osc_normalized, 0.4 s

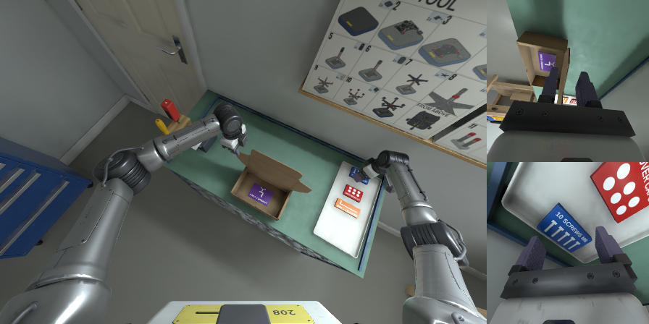R 465 -580 46, -1 0 -100, -45 89 0, 85. L 522 23 223, -10 -14 -99, 87 -49 -2, 32. Base. Head 0 69. Camera 216 0 852, 36 0 -93, 0 -100 0

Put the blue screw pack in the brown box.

[0.004, -0.001, -0.003, 0.000, 0.001, -0.791, -1.00, 0.000, 0.000, 0.000, 0.000, 0.000, 0.000, 0.31, 0.000, 0.000, 0.000, 0.000, 0.000]
